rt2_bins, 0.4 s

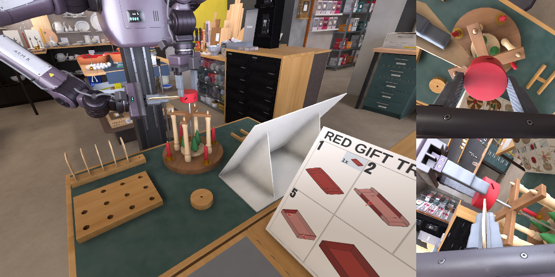R 382 -57 257, 10 99 -10, 55 -14 -82, 2. L 403 25 278, 0 0 -100, -38 92 0, 63. Base. Camera 1029 -287 483, -73 46 -50, 54 84 -3

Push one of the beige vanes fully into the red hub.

0 130 134 128 128 128 128 254 128 128 128 128 128 128 132 128 128 128
